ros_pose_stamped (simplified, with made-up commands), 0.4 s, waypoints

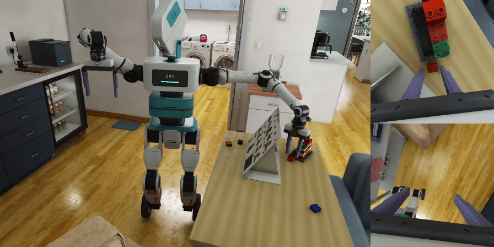R 407 -303 394, 0 0 -100, 0 -100 0, 128. L 277 714 46, 0 0 -100, 70 72 0, 47. Base. Camera 1628 164 812, -91 -4 -41, -6 100 3
right_pose: {position: {x: 0.4065, y: -0.3032, z: 0.3936}, orientation: {x: -1.000, y: 0.001, z: 0.000, w: 0.000}}
right_gripper: {position: 0.1280}
left_pose: {position: {x: 0.2767, y: 0.7136, z: 0.0464}, orientation: {x: -0.377, y: -0.926, z: 0.000, w: 0.000}}
left_gripper: {position: 0.0468}
base: {forward: 0.0000, left: 0.0000, turn_left: 0.000}

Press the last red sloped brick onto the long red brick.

right_pose: {position: {x: 0.4066, y: -0.3032, z: 0.3936}, orientation: {x: -1.000, y: 0.001, z: 0.000, w: 0.000}}
left_pose: {position: {x: 0.2772, y: 0.7142, z: 0.0221}, orientation: {x: -0.377, y: -0.926, z: 0.000, w: 0.000}}
left_gripper: {position: 0.0378}
base: {forward: 0.0001, left: 0.0000, turn_left: 0.000}
